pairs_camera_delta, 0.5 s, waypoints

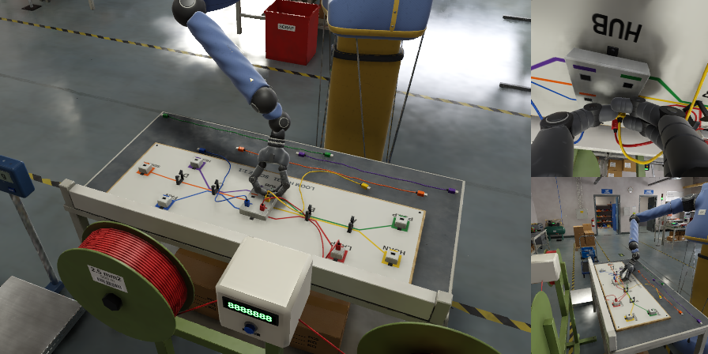R 8 67 1664, -16 98 12, 97 17 -17, 0, tips 0 -14 161, 15 -3 156, -15 16 162. Base. Camera 1184, 0 -76 -64

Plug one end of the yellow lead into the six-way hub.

position x=+1 y=+1 z=-1 rotation rx=+0.0 ry=+0.0 rz=+0.1 grip=+8 thumb thumb_x=+0 thumb_y=-6 thumb_z=+0 index index_x=+0 index_y=+6 index_z=+0 middle middle_x=+0 middle_y=+5 middle_z=+0 | base forward=+0 left=+0 turn_left=+0.0
